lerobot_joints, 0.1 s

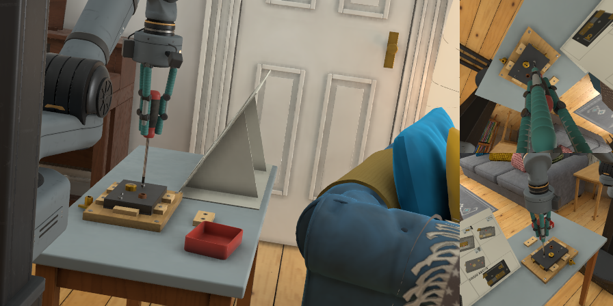R joints 22 -19 44 61 -26 90 -111, 660 -88 174, -1 1 -100, 99 -17 -1, 28. Torso joints 676. Camera -883 -416 529, 97 9 -24, 13 -98 12
{"j1.pos": 22.5, "j2.pos": -18.7, "j3.pos": 43.9, "j4.pos": 61.2, "j5.pos": -26.2, "j6.pos": 89.9, "j7.pos": -110.7, "grip.pos": 22, "t1.pos": 676.4}

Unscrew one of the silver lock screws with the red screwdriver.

{"j1.pos": 20.3, "j2.pos": -16.0, "j3.pos": 43.9, "j4.pos": 61.2, "j5.pos": -26.5, "j6.pos": 90.0, "j7.pos": -87.7, "grip.pos": 0, "t1.pos": 676.5}
